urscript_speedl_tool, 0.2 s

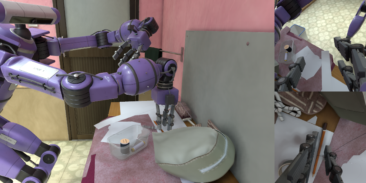R 112 388 755, 0 100 0, -96 0 -27, 22. L -59 143 931, -52 64 -57, -74 -1 67, 72. Camera 427, 0 30 95, 100 0 0

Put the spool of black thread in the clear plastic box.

speedl(in_tool([-0.019, 0.035, -0.192, 0.00, 0.00, 0.00]), a=5) # right
rq_move(211) # right
speedl(in_tool([0.000, 0.000, 0.000, 0.00, 0.00, 0.00]), a=5) # left
rq_move(113) # left
